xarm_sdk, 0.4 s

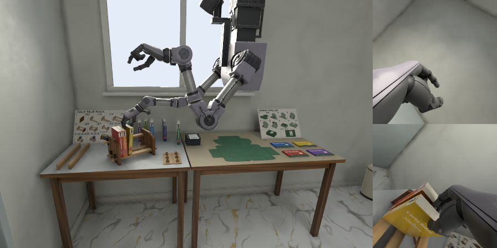R 725 -139 1021, 30 -16 -94, 79 59 15, 21, tips 14 29 124, 22 64 125, 5 65 126, -12 43 56, -28 40 51. L 578 315 1442, 78 11 -62, -63 11 -77, 12, tips 15 -27 124, 22 -65 126, 5 -43 74, -11 -40 66, -27 -38 59. Base. Camera 404 1221 1438, -7 -96 -28, -100 6 2
right.set_servo_cartesian([724.7, -139.3, 1020.8, 170.8, 17.7, 124.1])
right.set_gripper_position(185)
right.move_thumb(14.0, 28.7, 124.0)
right.move_index(22.0, 64.5, 125.0)
right.move_middle(5.0, 64.6, 125.9)
right.move_ring(-11.8, 42.6, 55.5)
right.move_little(-27.7, 40.2, 51.0)
left.set_servo_cartesian([577.7, 315.4, 1441.7, -128.7, 9.1, -88.9])
left.set_gripper_position(108)
left.move_thumb(15.4, -27.1, 124.5)
left.move_index(22.1, -65.4, 125.5)
left.move_middle(5.0, -43.1, 73.9)
left.move_ring(-11.3, -39.8, 66.0)
left.move_little(-27.0, -37.5, 59.5)
base.move(0.0, 0.0, 0.0)

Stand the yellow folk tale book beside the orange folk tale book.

right.set_servo_cartesian([726.1, -139.8, 1011.6, 170.6, 17.8, 124.0])
right.set_gripper_position(54)
right.move_thumb(17.2, 59.6, 111.1)
right.move_index(21.0, 48.5, 119.4)
right.move_middle(5.0, 47.5, 117.5)
right.move_ring(-11.6, 42.6, 55.5)
right.move_little(-27.3, 39.5, 51.5)
left.set_servo_cartesian([578.0, 315.3, 1441.9, -128.7, 9.0, -89.0])
left.set_gripper_position(111)
left.move_index(22.1, -65.2, 126.2)
left.move_middle(5.0, -43.3, 73.5)
left.move_ring(-11.5, -39.7, 65.4)
left.move_little(-27.3, -37.4, 58.8)
base.move(0.1, 0.1, 0.0)
